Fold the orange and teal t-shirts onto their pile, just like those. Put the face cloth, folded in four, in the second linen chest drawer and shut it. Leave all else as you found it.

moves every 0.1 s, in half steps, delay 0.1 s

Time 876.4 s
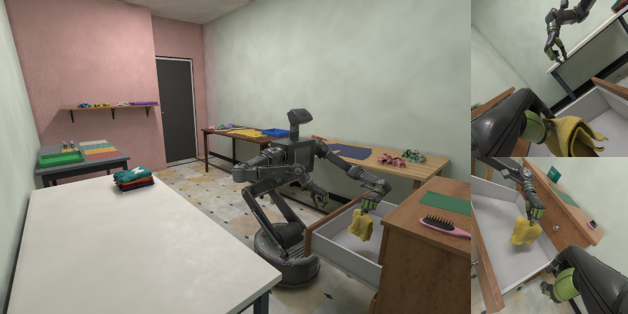C515 R609642521509600497594491467008t515530624i516564625m506543574r490541566l479539559e507603541 L671660530459585467566553553000t510463623i517449626m507455562r490457556l478458551e706637631

R501512502e502522499 L501512502e503520498
hold
hold
hold
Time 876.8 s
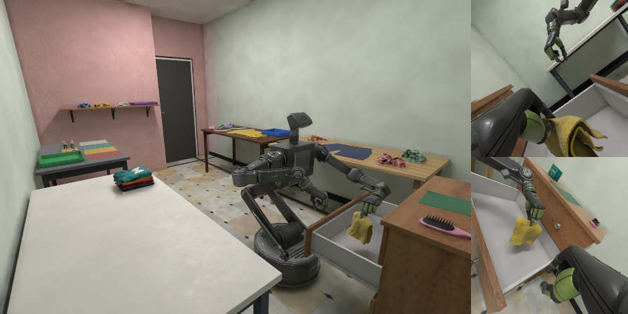C515 R609645521509600497594491467008t515530624i516564625m506543574r490541566l479539559e507608541 L671664530459585467566553553000t510463623i517449626m507455562r490457556l478458551e707641631

hold
hold
hold
hold
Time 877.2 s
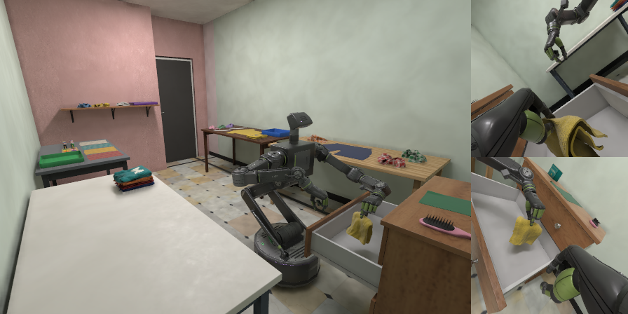C515 R609645521509600497594491467008t515530624i516564625m506543574r490541566l479539559e507607541 L671664530459585467566553553000t510463623i517449626m507455562r490457556l478458551e707641631

hold
hold
hold
L483514487496502508500
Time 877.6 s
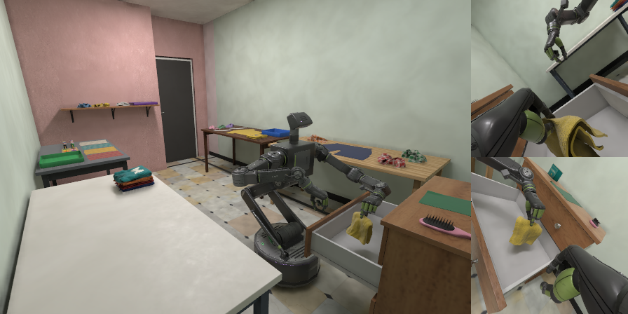C515 R609645521509600497594491467008t515530624i516564625m506543574r490541566l479539559e507607541 L671664530459585467566553553000t510463623i517449626m507455562r490457556l478458551e707641631

L467530472491502514500
L456546463489498515500
L453554460488494514500
L461556467488494511500t510465482
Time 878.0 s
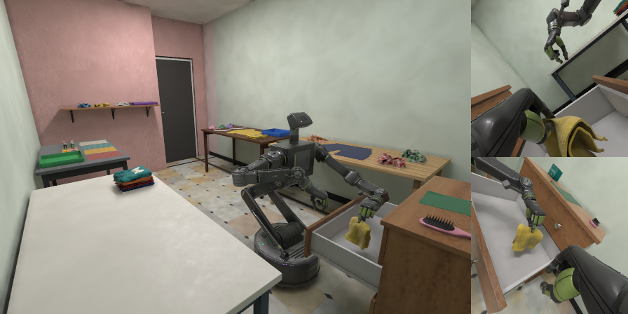C515 R609645521509600497594491467008t515530624i516564625m506543574r490541566l479539559e507607541 L665670525452580463562561550000t509463623i517449626m507455562r490457556l478458551e700646626

L479556481491492509500
L517556513495492504500
L557558545500494500500
L592568572505494494500e532514558
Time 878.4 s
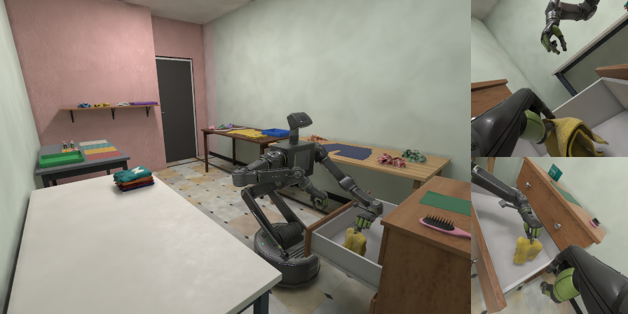C515 R609645521509600497594491467008t515530624i516564625m506543574r490541566l479539559e507607541 L661682521450574456555567549000t509463623i517448626m507455562r490457556l478458551e691654625

L607580585510492490500e539506563
L608578587513496488500e533500552
L599564578512500486500e526494533
L579548564510500490500e523490521
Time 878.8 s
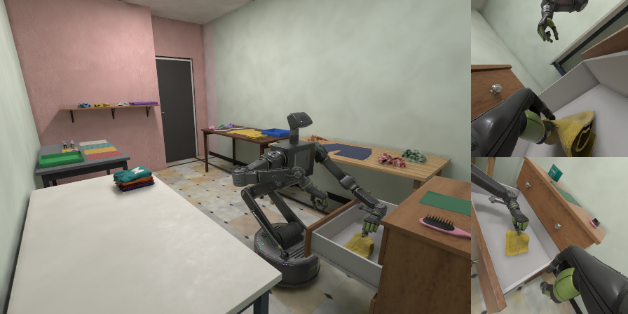C515 R609645521509600497594491467008t515530624i516564625m506543574r490541566l479539559e507607541 L682699538457580458557560556000t509463623i517449626m507455562r490457556l478458551e698656637

L560534548507500492500
L536520528
L519512516
L508504507502500499500
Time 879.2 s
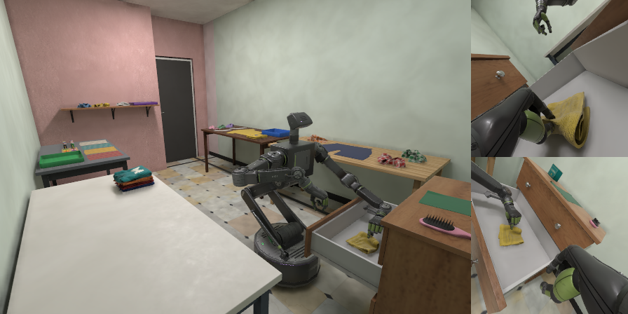C515 R609645521509600497594491467008t515530624i516564625m506543574r490541566l479539559e507607541 L696708548461584463560554559000t509463623i517449626m507455562r490457556l478458551e701654640

hold
hold
hold
hold
L502492503498500501500
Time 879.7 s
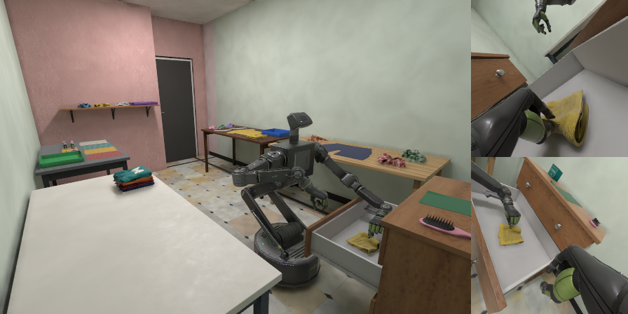C515 R609645521509600497594491467008t515530624i516564625m506543574r490541566l479539559e507607541 L697708549462585463561553559000t509463623i517449626m507455562r490457556l478458551e701654640

L505484504495500504500
L506480505495498506500
L506478505495498506500
L508476507494498505500
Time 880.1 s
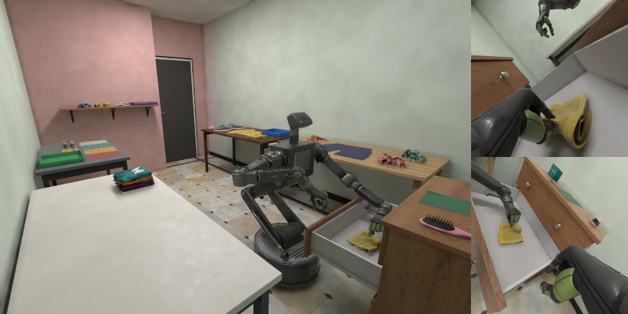C515 R609645521509600497594491467008t515530624i516564625m506543574r490541566l479539559e507607541 L698705550460582460558557558000t509463623i517449626m507455562r490457556l478458551e702654641

L508474507494498505500
L508472507493498508500
L508472507493500508500
L506476508493500508500i508539474
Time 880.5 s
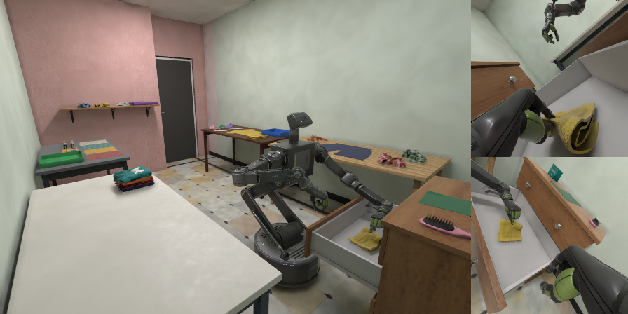C515 R609645521509600497594491467008t515530624i516564625m506543574r490541566l479539559e507607541 L700700551457579456555562556000t509463623i517449626m507455562r490457556l478458551e703655644

L505478506495498506500
L506480505494498505500
L505482504495500504500
L502488503497500502500
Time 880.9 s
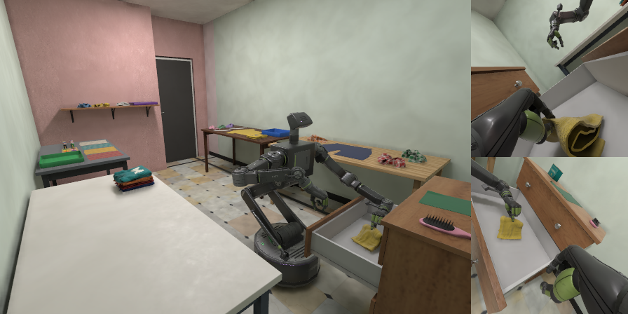C515 R609645521509600497594491467008t515530624i516564625m506543574r490541566l479539559e507607541 L701695551454575452552566554000t509463623i517449626m507455562r490457556l478458551e703655646

hold
L501498502
hold
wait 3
R511496505493494500500t500492500i499508500 L495484496502500499500
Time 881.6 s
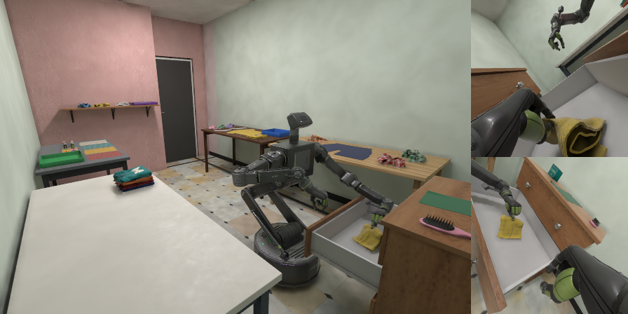C515 R609645521509600497594491467008t515530624i516564625m506543574r490541566l479539559e507607541 L701695551453574452552567553000t509463623i517449626m507455562r490457556l478458551e704655647

R524494509487488499500t500480500i499520500 L490470493505498496500
R529494513485486496500t500470500i500530500 L489464491505498494500
R532494514485486496500t500472500i500524501 L489462491507498492500
R535494517482484496500i500516500 L489458488507498492500e521478509
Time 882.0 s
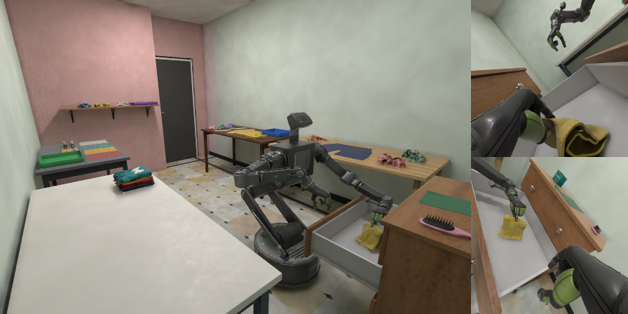C515 R613645522510599491596488475037t515511625i515583626m506543574r490541566l479539559e509608539 L699690550456577454553564556000t509463623i517449626m507455562r490457556l478458551e705654649

R537494520480482497500 L487456489508498494500
R538496522479482495500t500499500 L487454489508498494500
R541494522479482495500 L486450488509498491500
R540494525478480497500 L486448488509498491500
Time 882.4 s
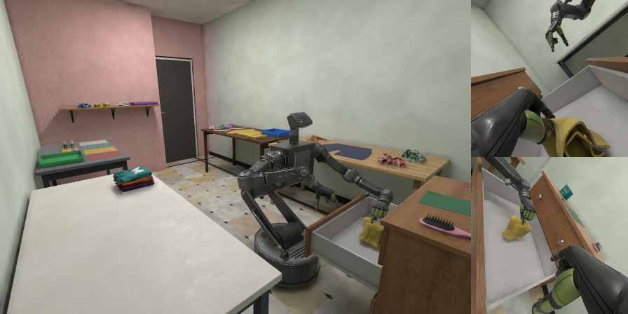C515 R621644525515597478598483489062t515494625i515599626m506543574r490541566l479539559e515611536 L697681547461582458555558560000t509463623i517449626m507455562r490457556l478458551e709649650

R542496527476480495500 L486448488509498491500
R544496530476480495500 L489448488509498491500
R546496533476478495500 L489446488509498491500
R545498534476478495500 L489444488509498491500
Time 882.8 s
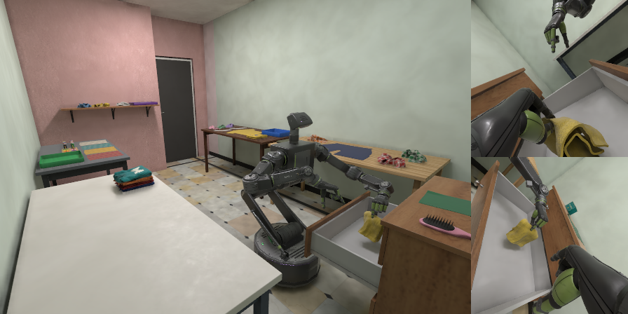C515 R631643530522591465597479507062t515494625i515599626m506543574r490541566l479539559e522614532 L695671545467587463558549565000t509463623i517449625m507455562r490457556l478458551e713643649

R543500535474478494500 L489444491510498493500i508539475
R544500537472478496500 L489444491510498493500e516456481
R546498539472480496500 L490446490509498491500
R545500541472484496500e557516486 L490446490509498491500
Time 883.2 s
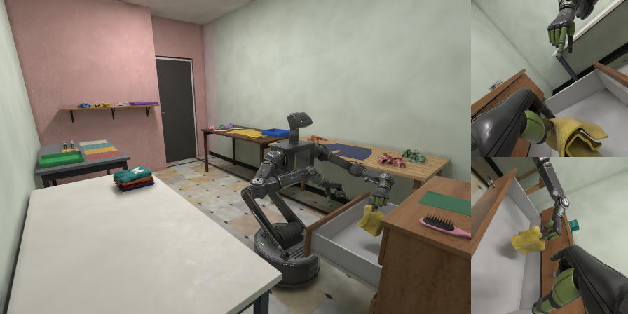C515 R641643537532582453594479527062t515494625i515599626m506543574r490541566l479539559e532618529 L692660542472591469560541569000t509463623i517449625m507455562r490457556l478458551e716635645

R542500544472488496500 L491448491510498493500
R541500547470488497500 L491448491509498491500
R540502545472488498500 L491450491509498491500
R539502546473488497500 L492452493510498493500
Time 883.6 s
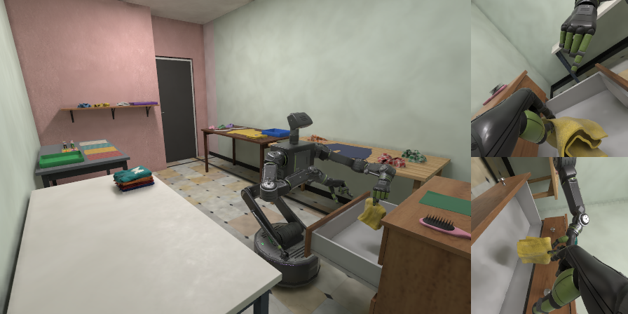C515 R651643545540570441590484541062t515494625i515599626m506543574r490541566l479539559e545622526 L691649540479594475561533572000t509463623i517450625m507455562r490457556l478458551e718626640

R536502546476490498500 L494454495508498494500
R531500546476490498500 L494456495507498492500
R530500545476490498500 L494460495507498492500
R529500543479490498500 L495462496506498495500
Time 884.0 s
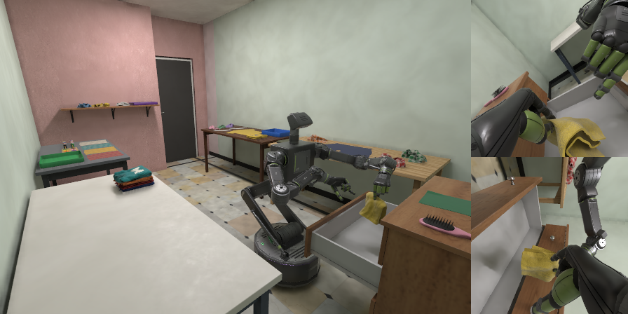C515 R658643553545559433586490550062t515494625i515599626m506543574r490541566l479539559e559627526 L690640539483597480562526574000t509463623i517450625m507455562r490457556l478458551e718619636

R527502540480492497500 L495464496506500495500
R524500537480492497500 L496466495505500494500
R521500532484492499500e540500508 L496472498504498495500
R513500521490496500500 L497482500
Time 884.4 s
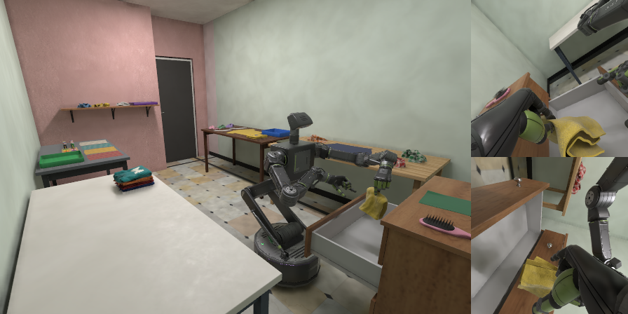C515 R665643563552545427582498557062t515494625i515599626m506543574r490541566l479539559e571630528 L689632538488598485562519576000t509463623i517450625m507455562r490457556l478458551e717613631

hold
hold
hold
hold
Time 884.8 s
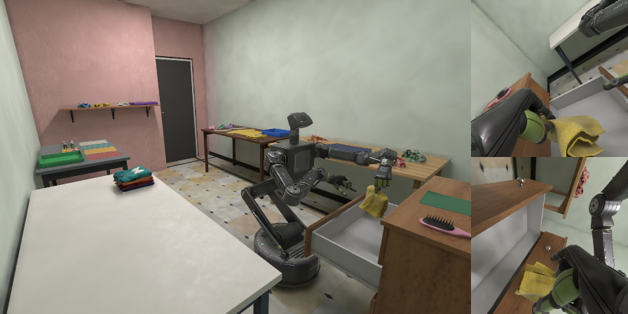C515 R667643565553542426581501558062t515494625i515599626m506543574r490541566l479539559e574630529 L689630537489598486562518577000t509463623i517450625m507455562r490457556l478458551e717612631

hold
R497496500 L497498500
hold
R497498500
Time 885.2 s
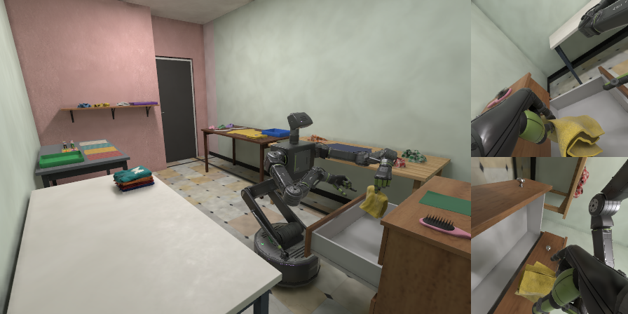C515 R667643565553542426581501559062t515494625i515599626m506543574r490541566l479539559e574629529 L689630537489598486562518577000t509463623i517450625m507455562r490457556l478458551e717612631

hold
hold
hold
hold
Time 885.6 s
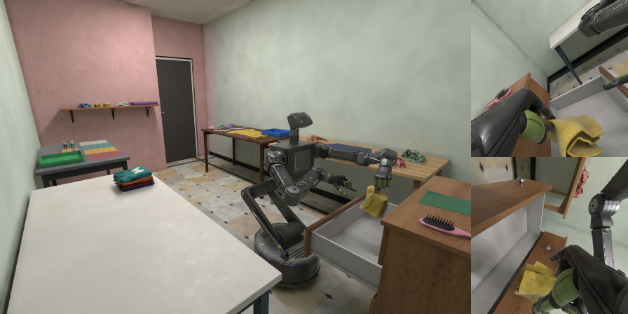C515 R667643565553542426581501559062t515494625i515599626m506543574r490541566l479539559e574629529 L689630537489598486562518577000t509463623i517450625m507455562r490457556l478458551e717612631

hold
hold
hold
hold
hold
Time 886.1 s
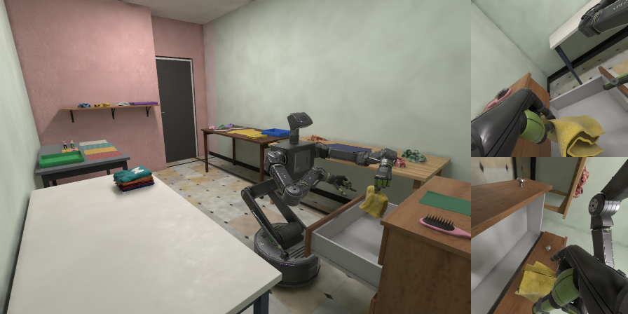C515 R667643565553542426581501559062t515494625i515599626m506543574r490541566l479539559e574629529 L689630537489598486562518577000t509463623i517450625m507455562r490457556l478458551e717612631

hold
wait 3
R515502504498506497500
R534504505496516491500
R545508507495520489500
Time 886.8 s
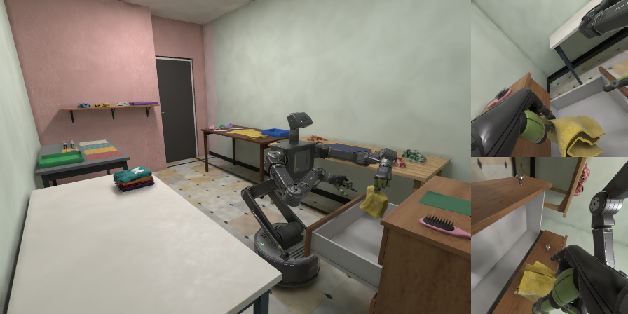C515 R669643565551540424583500556062t515494625i515599626m506543574r490541566l479539559e576630530 L689630537489598486562518577000t509463623i517450625m507455562r490457556l478458551e717612631

R546508506495522489500
R546508506493526488500
R547508503492528486500
R546510499491528484500
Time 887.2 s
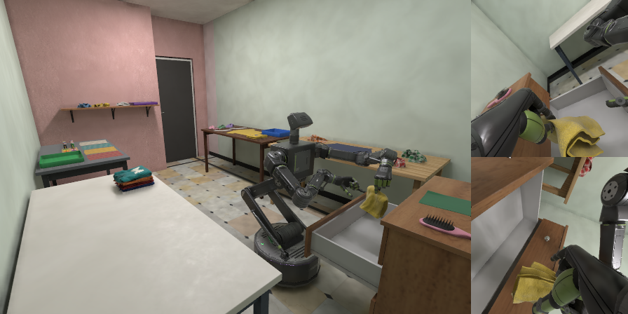C515 R678645566541534415590495542062t515494625i515599626m506543574r490541566l479539559e589637537 L689630537489598486562518577000t509463623i517450625m507455562r490457556l478458551e717612631

R544510495491530484500
R536508491490530483500e550512545
R529508486491528484500
R522506479493518490500
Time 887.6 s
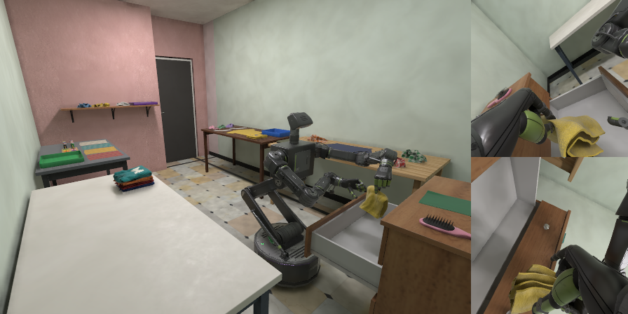C515 R688647564522523405597485519062t515494625i515599626m506543574r490541566l479539559e601642548 L689630537489598486562518577000t509463623i517450625m507455562r490457556l478458551e717612631

R517506475498506497500
R513504473
R510504473
R507504472
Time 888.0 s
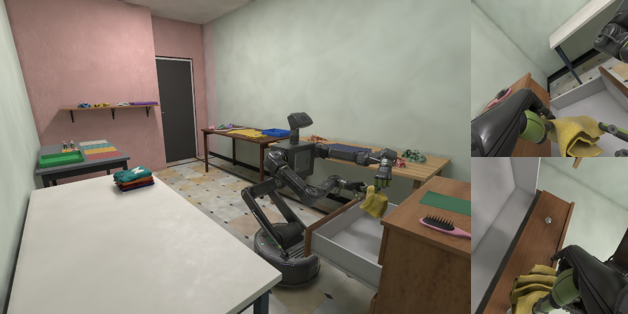C515 R692649558518520404597483514062t515494625i515599626m506543574r490541566l479539559e604642550 L689630537489598486562518577000t509463623i517450625m507455562r490457556l478458551e717612631

R504504472
R497502472
R496502474
R493502473
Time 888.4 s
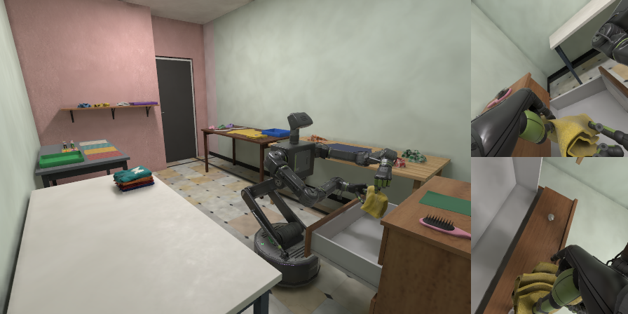C515 R693650552518520404597483514062t515494625i515599626m506543574r490541566l479539559e602642548 L689630537489598486562518577000t509463623i517450625m507455562r490457556l478458551e717612631

R492500476e488492487
Re493492490
R496498498
Rt500505501i500495501m500500499r500500499l500500499
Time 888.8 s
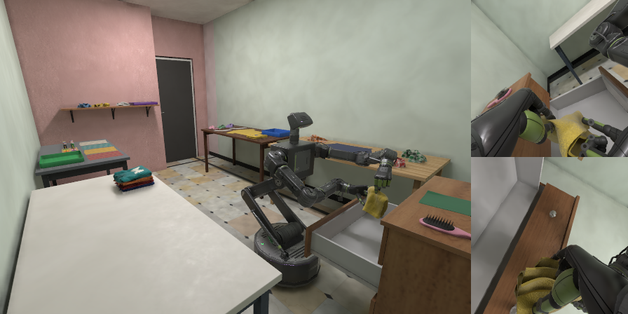C515 R692651548518521404597483514062t515494625i515599626m506543574r490541566l479539559e599640545 L689630537489598486562518577000t509463623i517450625m507455562r490457556l478458551e717612631

Rt500511502i500490502m500500497r500500497l500500497
Rt500513502i500488502
Rt500508501i500493501m500500497r500500497l501500497
Rt500501500i500499500m500500497r500500497
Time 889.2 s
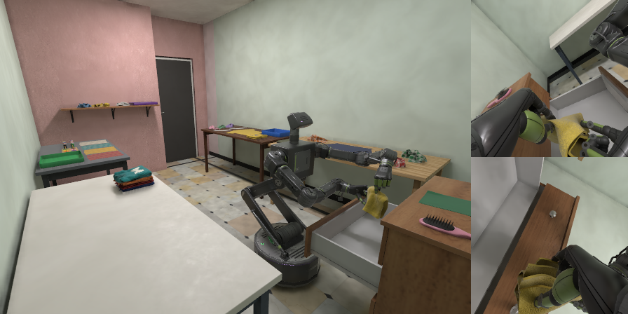C515 R692651548518521404597483514048t515504626i515590627m506543572r490541564l479539557e599641545 L689630537489598486562518577000t509463623i517450625m507455562r490457556l478458551e717612631

Rt500497499i500503499m500500497l501501498
Rt500495499i500505499m500500497r500500497l500500498
Rt500495499i500505499m500500497r500501498l500501498
Rt500496499i500504499m500501499l500501500
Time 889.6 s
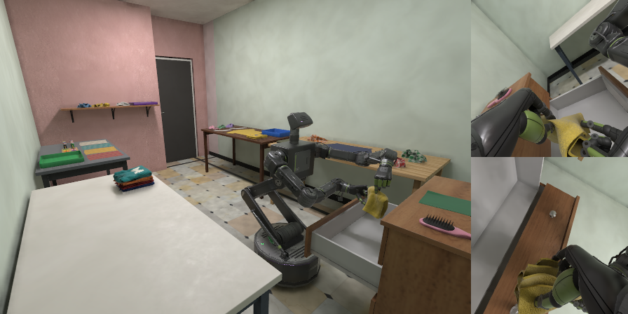C515 R692651548518521404597483514049t515503626i515591627m506543567r490540560l479540554e599641545 L689630537489598486562518577000t509463623i517450625m507455562r490457556l478458551e717612631

Rt500497499i500503499m500500501r500501501l500500501
Rt500498499m500500503r500500502l500499502
Rm500500503r500500502l500499502
Rm500500503r500500502l500500502
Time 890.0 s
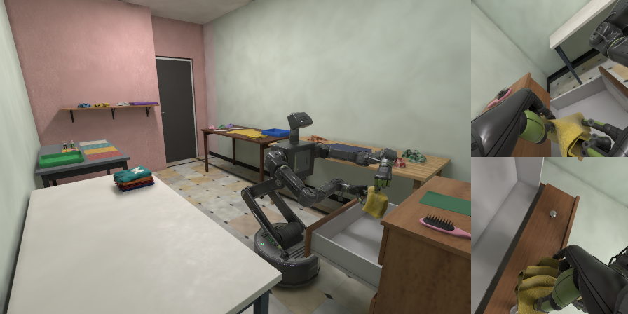C515 R692651548518521404597483514055t515499625i515595626m506544569r490541561l479540555e599641545 L689630537489598486562518577000t509463623i517450625m507455562r490457556l478458551e717612631

Rr500500502l500500502
Rt500504500i500496500m500500502
Rt501517501i501484501m499500500
Rt501532499i502469499m500500498r499500498l501500498
R499498498t502541493i503461493m500500497r499500497
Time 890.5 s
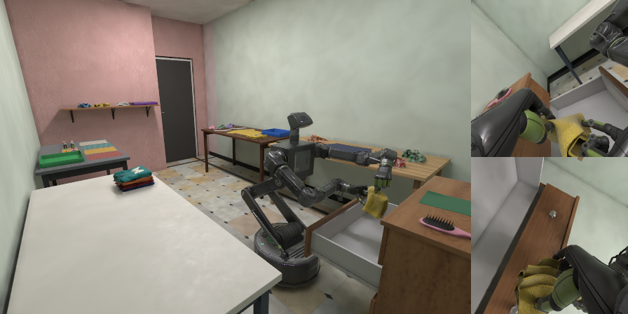C515 R692651548518521404597483514047t515505625i515589626m506544571r490541563l478540557e599641545 L689630537489598486562518577000t509463623i517450625m507455562r490457556l478458551e717612631

Rt503541486i504461485m501500497l501501498
Rt504533485i505469485m500500497r500501497l500501498
Rt502526488i500476488m500500497l500501498
Ri497478489m500500497r500501497l500500498
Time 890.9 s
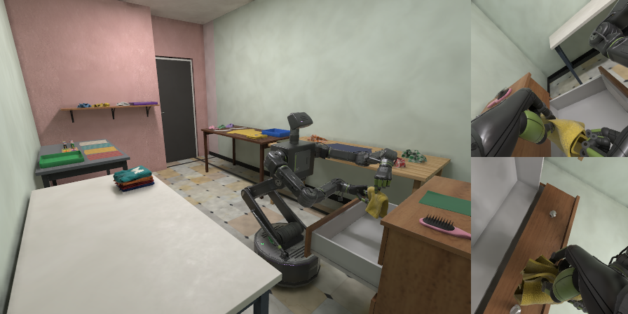C515 R692651548518521404597483514000t518537621i524556622m507544568r490541560l479541554e599640545 L689630537489598486562518577000t509463623i517450625m507455562r490457556l478458551e717612631

Rt504527487i502475487m500500497l500501498
Rt505528486i504474486m500501498r500501498l500501498
Rt506529486i505472486m500501498r500501498
Rt506530485
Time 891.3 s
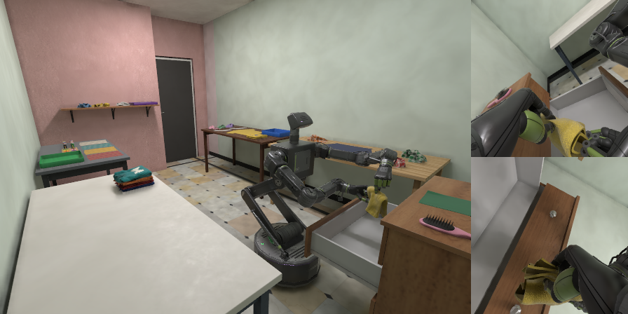C515 R692651548518521404597483514000t513538621i517557623m506544564r490542557l478542552e599640545 L689630537489598486562518577000t509463623i517450625m507455562r490457556l478458551e717612631

Ri505471485
R499498498t506532485i506470484
R499498498500502500500t507532484
Rt507533484i506469483
hold
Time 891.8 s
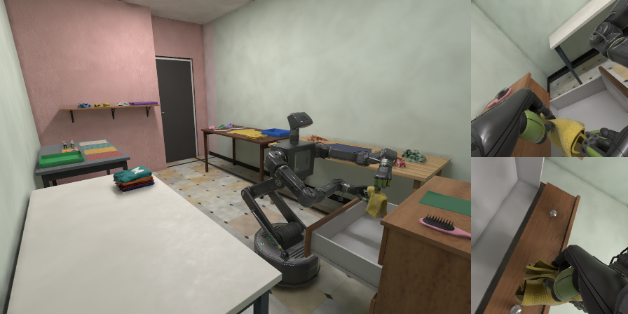C515 R692651548517521404598483514000t513538622i517556624m506545563r490543556l478542551e599641545 L689630537489598486562518577000t509463623i517450625m507455562r490457556l478458551e717612631

Rt506534483i506468482
hold
hold
R499496498t507535482i507467481
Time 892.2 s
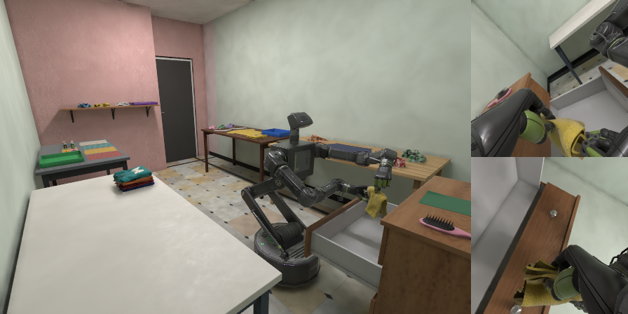C515 R692651548517521404598483514000t513538623i517556624m506545563r490543556l478542551e599641545 L689630537489598486562518577000t509463623i517450625m507455562r490457556l478458551e717612631

hold
hold
R497498500
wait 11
Li508538475
hold
hold
R496492505508500501500 L497498500506500501500
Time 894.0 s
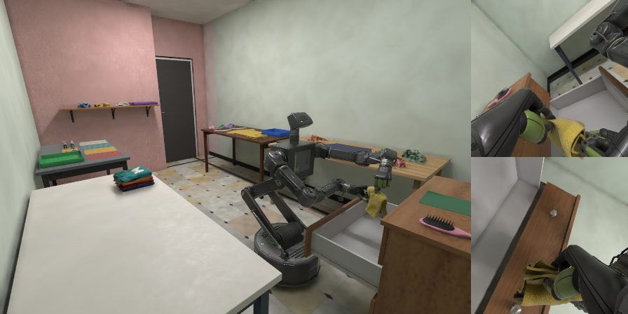C515 R692651548517521404598483514000t513538623i516556624m507545563r490543556l478542551e599640545 L689630537489598486562518577000t509463623i517450625m507455562r490457556l478458551e717612631

R497488512518500501500 L497498500510500500500
R496484515524500502500 L496496498513500501500
R495482516527500503500 L496496498514500502500
R495478516530500503500 L499496498514500502500
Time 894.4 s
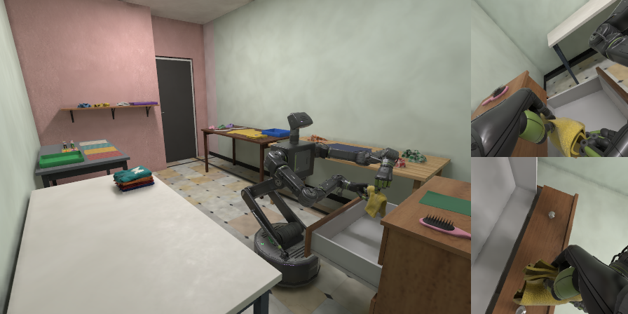C515 R692649550517532407598483512000t513538623i516556624m507545563r490543556l478542551e600640546 L689630537489599492562513578000t509463623i517450625m507455562r490457556l478458551e716610628

R496476518534500505500 L499498498517500503500
R496474515535500504500 L498498497518500501500
R495474514535500504500e511488502 L498498497518500501500
R495474514535500504500 L499498498517500503500
